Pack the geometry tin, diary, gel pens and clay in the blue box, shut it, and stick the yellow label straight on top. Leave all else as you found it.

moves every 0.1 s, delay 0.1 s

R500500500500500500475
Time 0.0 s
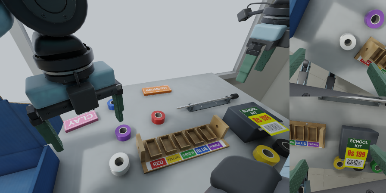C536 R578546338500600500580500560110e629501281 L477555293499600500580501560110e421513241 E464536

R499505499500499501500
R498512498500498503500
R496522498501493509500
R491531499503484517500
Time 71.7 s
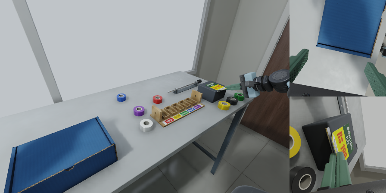C530 R609579412451550572472413541000e636548295 L416555302517598512559500420100e394528223 E466530

R498471503
R497465504
R495463504
R488467499
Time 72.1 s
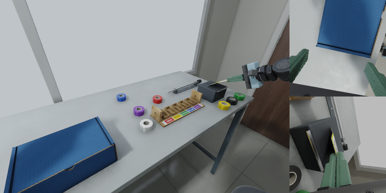C530 R608566413451550572472413541000e635547297 L416555302517598512559500420100e394528223 E466530

R479473493
R466480486500500501500
R456485481
R451488478e506503493
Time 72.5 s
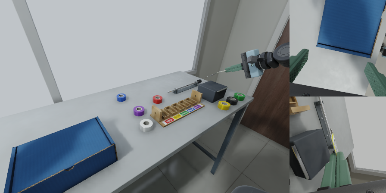C530 R599554410451550572472413541000e635546296 L416555302517598512559500420100e394528223 E466530

R450489477500499500500e502503496
R450491477500499501500
R450494476
R450494475
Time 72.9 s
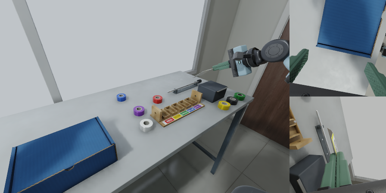C530 R577549400451549572472413541000e637546294 L416555302517598512559500420100e394528223 E466530

R450495474500499500500
R451496474
R451496474500499501500
R451496473
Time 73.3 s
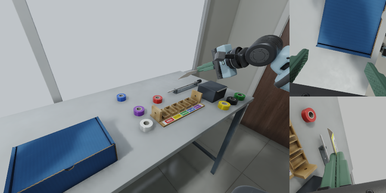C530 R555547388450549571472413540000e635545297 L416555302517598512559500420100e394528223 E466530

R452497472
R452498472
R452499471
R452499471500499500500e475498527 Le501500500
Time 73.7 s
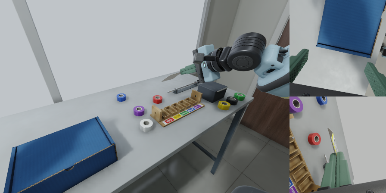C530 R534545375449548571473412540000e628546305 L416555302517598512559500420100e394528223 E466530

R452499471
R453499470
R453501470
R453501470500499500500
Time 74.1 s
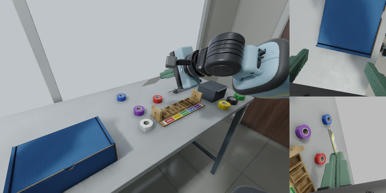C530 R514544361449548571472412539000e615544318 L416555302517598512559500420100e395527223 E466530

R453502470
R453503469e445492523
R453503469e443490519
R454503469
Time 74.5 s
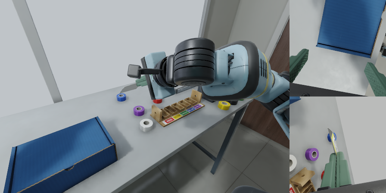C530 R493546347448548571472412539000e592543329 L416555302517598512559500420100e394528223 E466530

R454505469
R454506469501500500500
R454506468501499500500e439495500
R454507468e441494495
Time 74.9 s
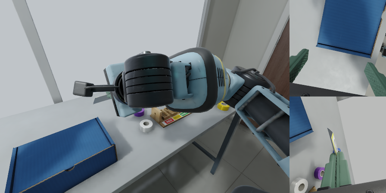C530 R473548333448547571472412539000e565541334 L416556302517598512559500420100e394528223 E466530

R455509469e443497491
R457513471e446500487
R461518473
R472521481
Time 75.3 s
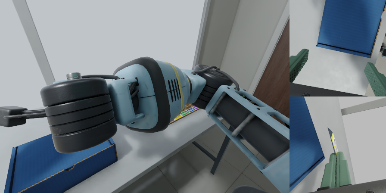C530 R453552318448547571472412538000e540539330 L416555302517598512559500420100e394528223 E466530

R485523489501499500500 L501500501500500500460
R495524495 L507501505500500500460
R501523497 L516503510500500499460
R504523496 L528505519499500499460
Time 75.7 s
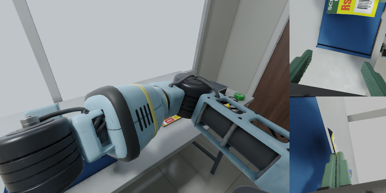C530 R445561312447547571472412537000e531544327 L417555303517598512559500420080e395528224 E466530

R506522493 L538507526499499499463e524497529
R506521492 L543509530e528498530
R506520492 L540511529501500501500e528501528
R504519494 L528512521e521502520
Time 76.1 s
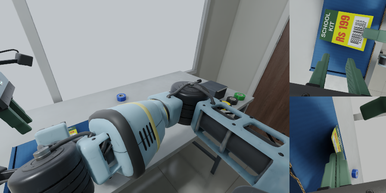C530 R448571309447547571472412537000e530549327 L432558314518598511560498420028e404527235 E466530

R503516496 L515512512
R501509497e499502499 L505507505
L501502502501500500500
R500500499
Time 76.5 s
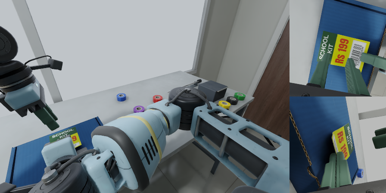C530 R449578307447547571472412537000e530553326 L440563320517598512560499420028e410529241 E466530

L500500499
hold
L500500500
L500507500
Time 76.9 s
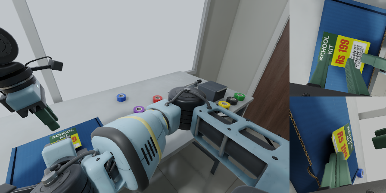C530 R449578307447547570472412537000e530553326 L440563320517598513560500420028e410529241 E466530

L500517500
L500528500
L500534500
L500529500
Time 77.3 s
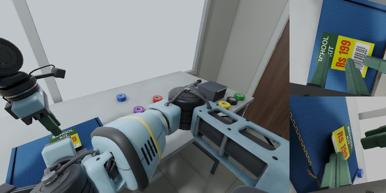C530 R449578307447547570472412537000e530553326 L440570320517598513560500420028e408533241 E466530

L500520499
L500513499
L500510500
hold
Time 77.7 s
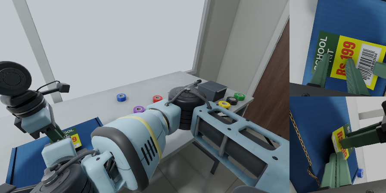C530 R449578308447547570472412537000e530553327 L440579320517598513560501420029e407538240 E466530

R500500500500500500510
hold
hold
hold
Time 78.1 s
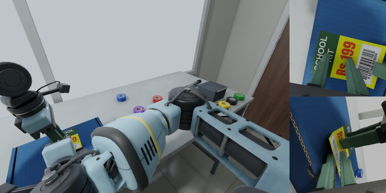C530 R449578308447547571472412537010e530553327 L440579321516598514560501420028e406538240 E466530

L500510500
hold
R500500500
R503499496
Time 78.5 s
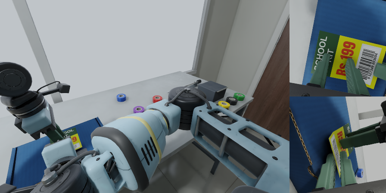C530 R449578308447547571472412537010e530553327 L440579321516598514560502420028e406538241 E466530

R507497491 L500509500
R511495488 L500503499
R514493488499500499540e499488500 L501496498
R520488496495500498540e512472505 L507490491
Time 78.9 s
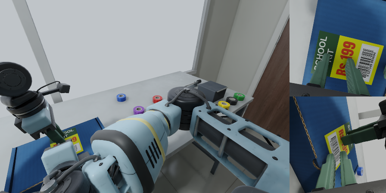C530 R452576304447547570472412537010e529552326 L440579320516598514560501420029e406538240 E466530

R526483507492500497540e529463510 L512487483
R530483518489500494536e544468513 L513493483
R531486525486500492500e550484512 L511501487
R533488527484500491500e553493510 L506509493e496500496
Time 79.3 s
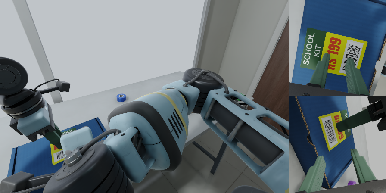C530 R463571307450557565467418546053e541540330 L444576315517598513560500420028e404536238 E466530

R535489525485500490500e551495506 L502513497e497503498
R537487520488499490500e547493503 L500512499
R539489516490499491500 L500511500
R540489515492500492500 L500509500
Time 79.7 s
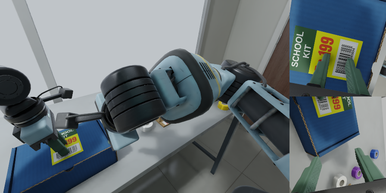C530 R478565317460576551455435562060e563536333 L446579313517598513560500420028e403537237 E466530

R538489514493500494500
R529492510496500496500
R518495506498501497500
R508498503
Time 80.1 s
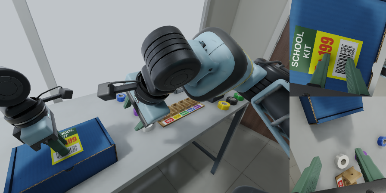C530 R494560323467584543450446567060e579536332 L446579313516598514560501420028e402537237 E466530

hold
hold
hold
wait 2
R499501502
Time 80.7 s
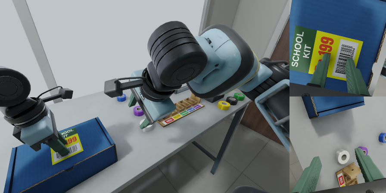C530 R496559324468585543449447568060e581535332 L446579313516598514560501420028e403537237 E466530

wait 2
R499501501
hold
L500507500
L500501500
L500490500499500500531
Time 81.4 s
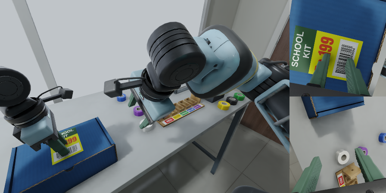C530 R496560324468585543449447568060e581536332 L446579313516598514560501420028e403537237 E466530

L499470500
L500452500e508474501
L500444500e512468502
L500441501
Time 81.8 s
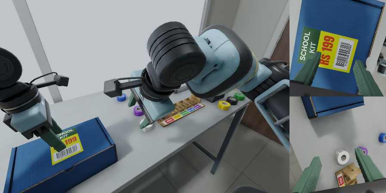C530 R496560324469585543449447568060e581536332 L446568312516598513560501420059e405531237 E466530

L500443501
L500448500
L500463500
L500478500
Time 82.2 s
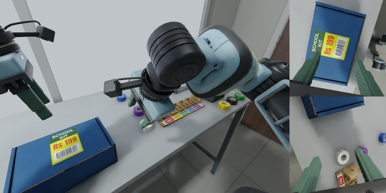C530 R496560324469585543449447568060e581535332 L446542313516598513560501420059e412519238 E466530

L500490500
hold
hold
L500500501
hold
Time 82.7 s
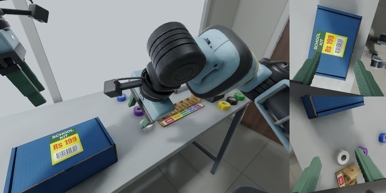C530 R496560324469585543449447568060e581535332 L446536312516598513560501420059e414516239 E466530

hold
hold
hold
hold
